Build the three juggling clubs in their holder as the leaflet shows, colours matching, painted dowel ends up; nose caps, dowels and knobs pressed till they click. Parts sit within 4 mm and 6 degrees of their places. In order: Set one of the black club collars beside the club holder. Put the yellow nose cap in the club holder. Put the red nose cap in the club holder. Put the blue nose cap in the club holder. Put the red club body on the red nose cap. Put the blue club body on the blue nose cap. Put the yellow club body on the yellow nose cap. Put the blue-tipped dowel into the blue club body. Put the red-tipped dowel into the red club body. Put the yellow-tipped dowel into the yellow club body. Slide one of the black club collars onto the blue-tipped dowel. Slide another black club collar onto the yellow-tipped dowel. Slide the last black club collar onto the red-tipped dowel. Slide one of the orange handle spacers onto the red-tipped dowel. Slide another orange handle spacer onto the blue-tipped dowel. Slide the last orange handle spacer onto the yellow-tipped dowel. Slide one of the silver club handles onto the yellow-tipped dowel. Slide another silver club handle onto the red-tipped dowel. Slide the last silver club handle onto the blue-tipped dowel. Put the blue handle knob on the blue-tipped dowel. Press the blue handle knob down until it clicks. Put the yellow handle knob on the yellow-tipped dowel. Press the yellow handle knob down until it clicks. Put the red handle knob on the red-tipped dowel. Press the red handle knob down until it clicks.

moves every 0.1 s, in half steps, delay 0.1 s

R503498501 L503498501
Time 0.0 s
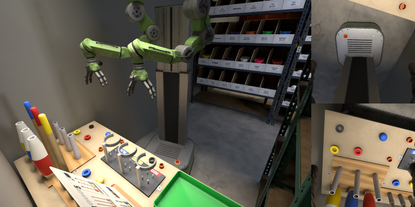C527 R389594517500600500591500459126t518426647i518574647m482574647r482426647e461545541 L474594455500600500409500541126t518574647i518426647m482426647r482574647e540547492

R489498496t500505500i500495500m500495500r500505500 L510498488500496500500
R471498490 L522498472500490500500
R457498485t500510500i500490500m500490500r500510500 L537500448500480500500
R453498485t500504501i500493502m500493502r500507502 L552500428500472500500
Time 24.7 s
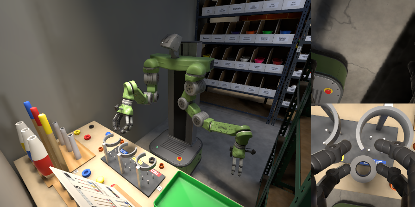C527 R445644438476584452411500545029t518478647i518522647m482524647r482475647e477638531 L617712429500600500466500406126t518574647i518426647m482426647r482574647e575664491

R544590512502500499500m500478492
R534596501502506499500r500522492
R528598498502508499500m500477492r500523492
R522594500499508498500
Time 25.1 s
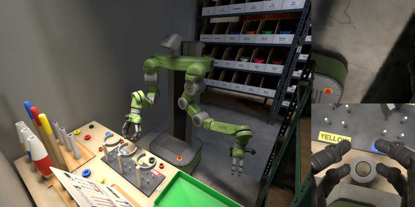C527 R454664440476585453411500545029t518478647i518522647m482524647r482475647e482649537 L617712428500600500466500406126t518574647i518426647m482426647r482574647e575664491

R514582502499506498500
R508570503500504500500m500476491r500524492
R504548503
R501530502r500524491
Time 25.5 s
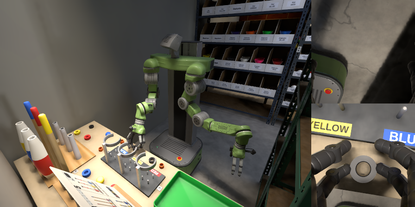C527 R457683440474585454413500549029t518478647i518522647m482524647r482475647e483655541 L617712428500600500466500406126t518574647i518426647m482426647r482574647e575664491

R499514503r500525491
R499504503m500475491
hold
hold
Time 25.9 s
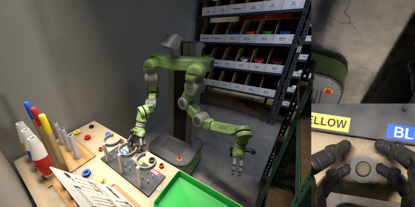C527 R457684440474585454413500549029t518478647i518522647m482524647r482476647e483656541 L617712428500600500466500406126t518574647i518426647m482426647r482574647e575664491

R499500503m500475490r500526490
hold
Rm500474490
Rr500527490
hold
R501498502
hold
Rm500473489r500528489
Rt500498500i500502500m500475490r500526490
Rt500492500i500507500m500480491r500521491
Rt500492500i500508500m500483492r500518492
Rt500494500m500484492r500517492
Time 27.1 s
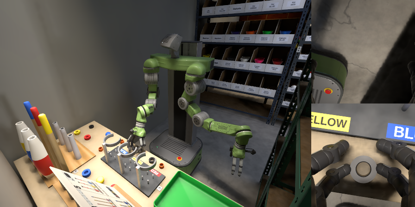C527 R457684440474585454413500549042t518471647i518529647m482525646r482476645e483656541 L617712428500600500466500406126t518574647i518426647m482426647r482574647e575664491

Rm500484493r500515493
Rm500485494r500514495
Rm500486495r500513496
Rt500498500i500503500m500490497r500509497
Rm500491497r500508498
Rt500498500m500492498r500506499
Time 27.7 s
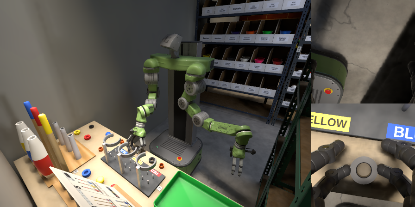C527 R457684440474585454413500549048t518468647i518532647m482525645r482475645e483656541 L617712428500600500466500406126t518574647i518426647m482426647r482574647e575664491

Rm500494498r500505499
Rm500495499r500503499
Rm500496500r500502500
Rm500498500r500501500
Rm500499500r500500501
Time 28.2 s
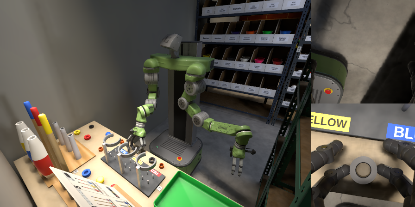C527 R457684440474585454413500549050t518467647i518533647m482526645r482474645e483656541 L617712428500600500466500406126t518574647i518426647m482426647r482574647e575664491

Rm500501500r500499500
Rm500502501r500498500
Rm500503501r500497500
Rt500498500i500502500m500507501r500494501
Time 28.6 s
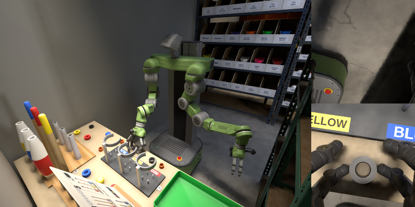C527 R457684440474585454413500549050t518467647i518533647m482527646r482472646e483656541 L617712428500600500466500406126t518574647i518426647m482426647r482574647e575664491

Rm500507501r500494501
hold
hold
hold
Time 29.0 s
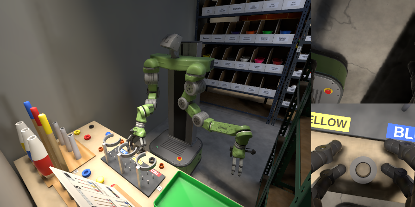C527 R457684440474585454413500549053t518465647i518535647m482534647r482466647e483656541 L617712428500600500466500406126t518574647i518426647m482426647r482574647e575664491

R502466508r500499500
R501434515e500488496
R473432527
R440448536500502500500t500497500i500502500m500503500r500497500
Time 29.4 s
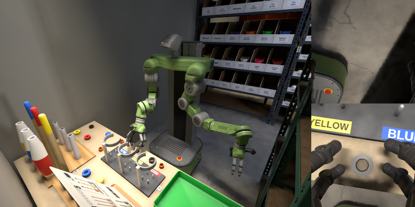C527 R455674443474585454413500549053t518465647i518535647m482534647r482466647e482653541 L617712428499600500466500406126t518574647i518426647m482426647r482574647e575664491

R416468541t500496500i500504500m500505500r500495500
R406486544498502501500t500496500r500496500
R401496544496502502500
R402498541495500504500
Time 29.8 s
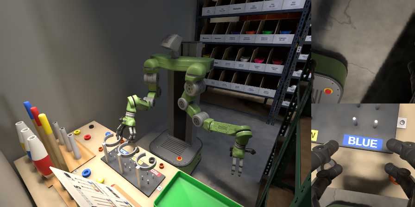C527 R435670452473584453413501550061t518461647i518538647m482538647r482462647e477653545 L617712428500600500466500406126t518574647i518426647m482426647r482574647e575664491

R400500542492500506500
R401500544488500508500
R401502544485500510500
R401500544485502510500
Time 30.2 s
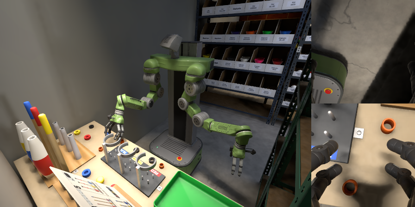C527 R413670461470578446413501549061t518461647i518538647m482539647r482462647e473656550 L617712428500600500466500406126t518574647i518426647m482426647r482574647e575664491

R401502544485504510500
R404502545485506510500
R404502545485510510500
R405504547487512511500
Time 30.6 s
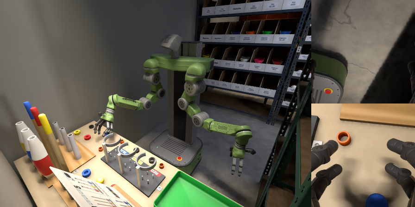C527 R392670470463570439415501553061t518461647i518538647m482539647r482461647e468659553 L617712428500600500466500406126t518574647i518426647m482426647r482574647e575664491

R406504548487514511500
R406506548487514511500
R406506548487514511500
R407506550487512511500
